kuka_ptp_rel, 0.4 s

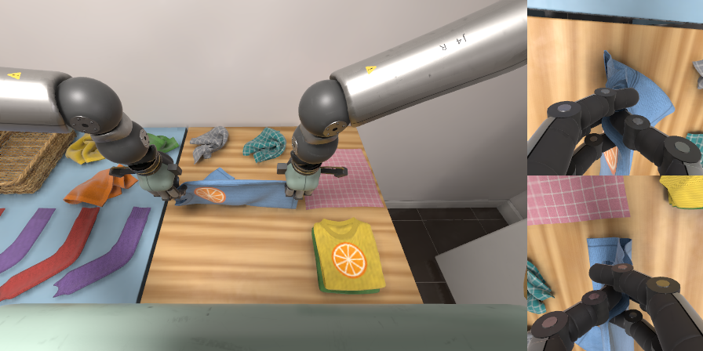R joints 118 21 -119 128 -63 -3 14, 442 -87 951, 23 0 -97, -97 1 -23, 0, tips 0 -3 143, 23 -12 140, 0 13 149, -23 -4 143. L joints 122 51 -126 135 -67 -6 -11, 438 241 952, 22 0 -97, 97 0 22, 0, tips 0 5 143, 23 10 140, 0 -12 149, -23 1 144. Torso joints 728. Base. Head 0 54. Camera 128 1 1444, 58 0 -82, 0 -100 0

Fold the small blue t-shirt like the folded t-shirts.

R: PTP_REL {A1 -3.23, A2 -2.16, A3 -1.51, A4 3.77, A5 0.30, A6 -6.05, A7 5.08}
R: GRIP(0.4)
L: PTP_REL {A1 -6.04, A2 2.03, A3 1.06, A4 4.15, A5 -0.89, A6 -7.36, A7 2.12}
